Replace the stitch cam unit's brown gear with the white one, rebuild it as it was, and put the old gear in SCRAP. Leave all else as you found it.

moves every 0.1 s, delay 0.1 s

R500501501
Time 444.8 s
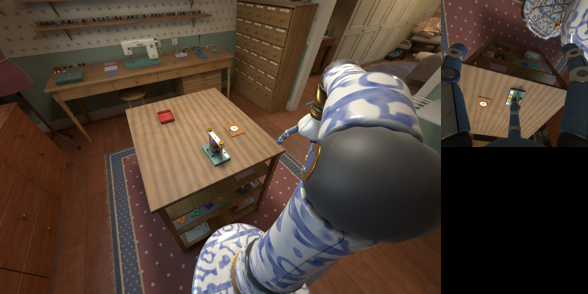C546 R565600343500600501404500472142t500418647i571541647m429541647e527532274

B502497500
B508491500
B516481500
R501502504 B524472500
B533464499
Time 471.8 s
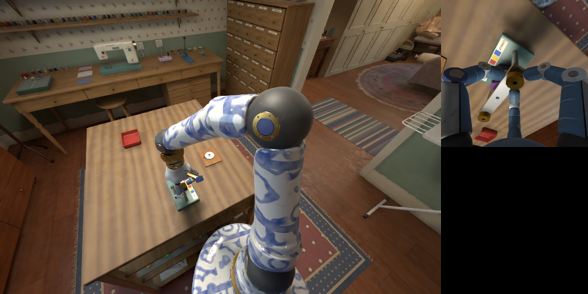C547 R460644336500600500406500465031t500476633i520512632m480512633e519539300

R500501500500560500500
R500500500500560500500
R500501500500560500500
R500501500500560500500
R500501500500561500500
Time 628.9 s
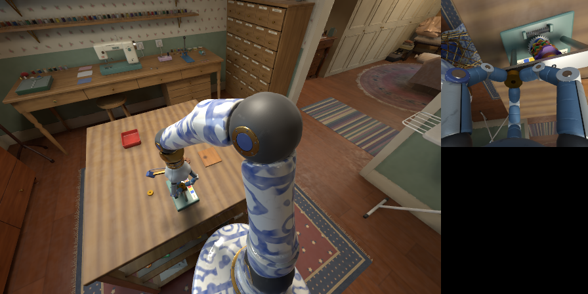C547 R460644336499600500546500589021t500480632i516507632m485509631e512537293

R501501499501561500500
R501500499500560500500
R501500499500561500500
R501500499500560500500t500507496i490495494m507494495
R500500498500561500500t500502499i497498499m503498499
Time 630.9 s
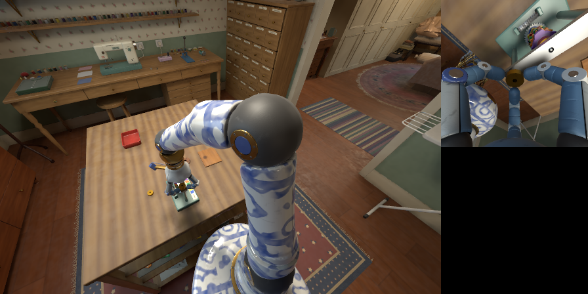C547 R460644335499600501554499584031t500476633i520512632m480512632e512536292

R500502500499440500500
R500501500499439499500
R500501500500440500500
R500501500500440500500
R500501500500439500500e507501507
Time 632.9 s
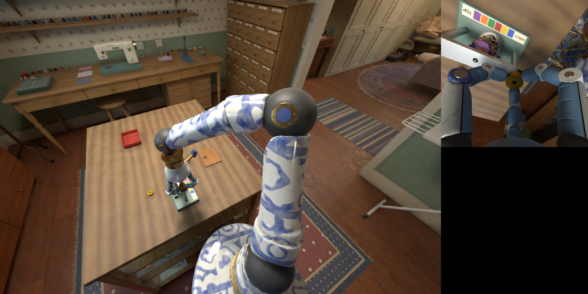C547 R460644336500600500544500410024t500480633i517510633m482510633e529545313

Rt500504498i495497497m506497497
R499502500500505500500t500506497i494497496m508496496
R499502499500525500500t500505498
R500501500500547500500t500505498i493496496m507495496
R500501500500558500500t500505497i492496495m508495495
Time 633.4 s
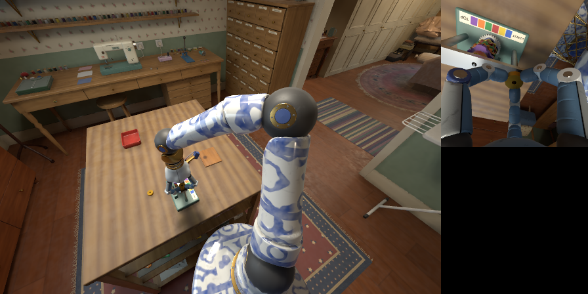C547 R459644335499600500522501403022t500481632i516509632m484510632e528544312

R500501500500561500500t500506496i490495494m509494494
R500501500500560500500t500507496i489495493m510493493
R500501500500561500500t500508495i488494492m511492492
R500501500500561500500i487494491m512492491
R500501500500561500500
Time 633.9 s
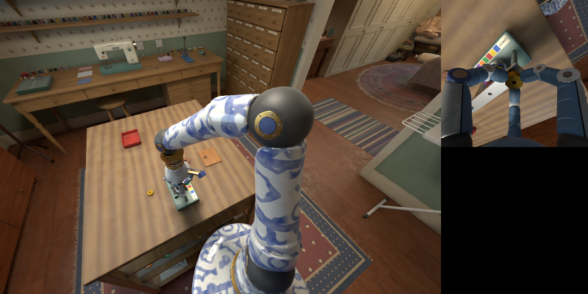C547 R460644336499600500423500436021t500481632i515509632m484510632e520539302

R500501500500560500500e494496490
R501501500500561500500
R501501500500560500500
R501501500500561500500
R501501500500561500500
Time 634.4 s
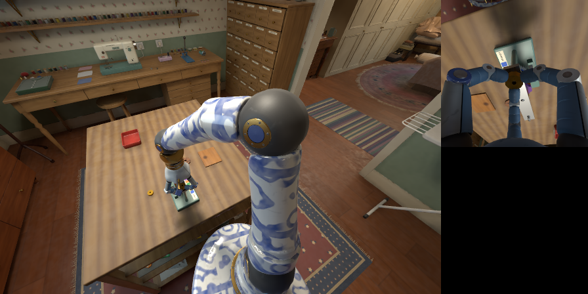C547 R459644335499600500413499549021t500481631i515509632m483510632e515537296

R501501500500560500500
R501501500500561500500
R501501500500560500500
R501501500500561500500
R502501500500560500500
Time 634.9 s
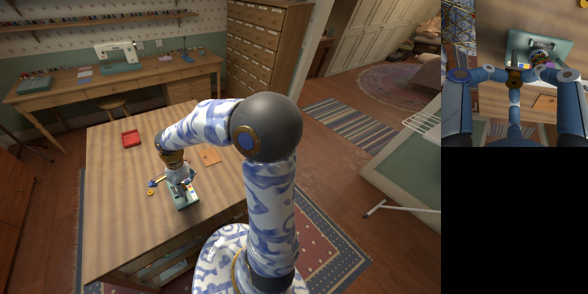C547 R459644336499600501493499600021t500481631i515509632m483509632e513537294

R501501499500561500500
R501501499500561499500
R501501499500561499500
R501501499500560500500
R501501499501560500500
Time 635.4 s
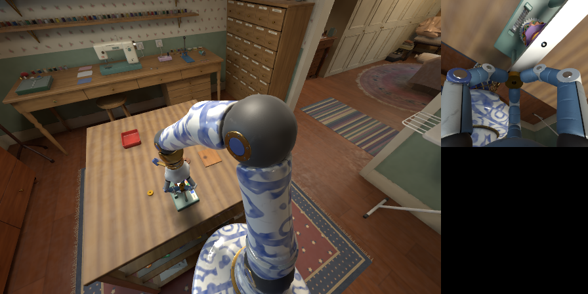C547 R459644336500600500586500551021t500481631i515509632m483509632e510537291

R501501499501560500500t500506497i491495494m510495494
R501501499500560500500t500502499i497498498m504498498
R501501499500557500500t500499500i500501500m499500500
R500501499500537500500t500499500i501501500m499500500
Rt500498500i501502500m498501500
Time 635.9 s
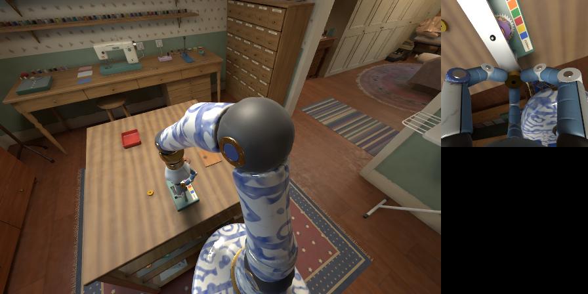C547 R460644336499600501587501452023t500480632i517509632m483510632e508536289

Ri501502500m498501500
Rt500497500i502502500m497501500
R500501500500496499500m498501500
R500501500500476499500t500499500e504500503
R500501500500453500500i501501500
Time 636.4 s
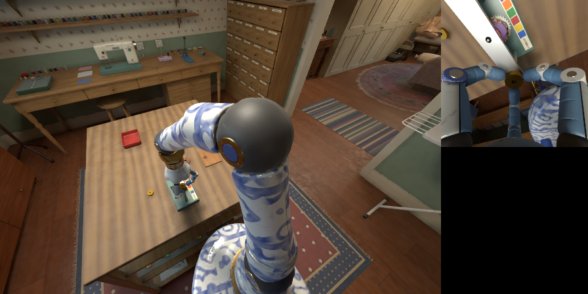C547 R460644336500600501588500452030t500477632i519511632m480511632e508536289

R501501500500441500500i501500500
R500501500499440500500
R500501500499440500500t500499500i501500500
R500501500499439500500
R500501500500439500500m499500500
